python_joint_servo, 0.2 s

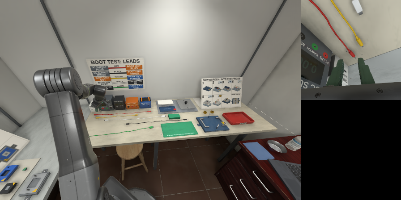R joints 37 49 64 25 52 -63, 596 -385 94, 43 9 -90, -22 98 0, 28. Torso joints 460. Base. Camera -122 -76 666, 42 -68 -60, -85 -53 0
arm.servo_j([0.645, 0.860, 1.116, 0.434, 0.905, -1.092])
arm.gripper.move(0.028)
torso.move(0.460)
base.move(0.000, 0.000, 0.000)

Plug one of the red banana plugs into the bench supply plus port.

arm.servo_j([0.628, 0.943, 0.998, 0.434, 1.003, -1.204])
